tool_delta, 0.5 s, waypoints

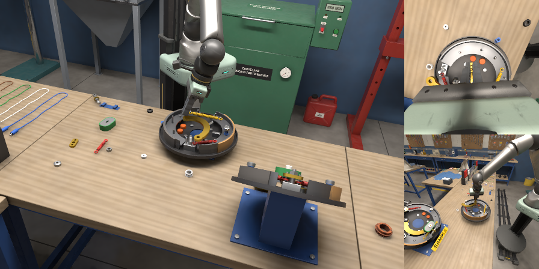R -16 575 987, -33 95 -1, -10 -2 99, 4. Base. Camera 1507, 4 56 83, 100 -7 0

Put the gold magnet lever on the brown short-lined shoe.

R433556486488509539496 B500500500
